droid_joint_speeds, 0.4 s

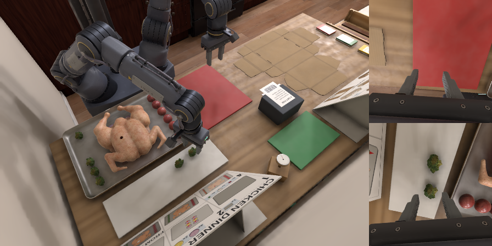R joints -35 63 -22 55 1 72 93, 585 22 62, 0 0 -100, -94 -34 0, 46. L joints -44 0 -53 115 -22 64 0, 341 315 138, 0 0 -100, 0 -100 0, 49. Torso joints 492. Base. Camera 904 -173 742, -50 28 -82, 56 82 -7

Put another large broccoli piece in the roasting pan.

[0.03, 0.07, 0.01, 0.08, 0.01, -0.15, -0.01, 0.58, 0.00, 0.00, 0.00, 0.00, 0.00, 0.00, 0.00, 0.56, 0.000, 0.000, 0.000, 0.000]
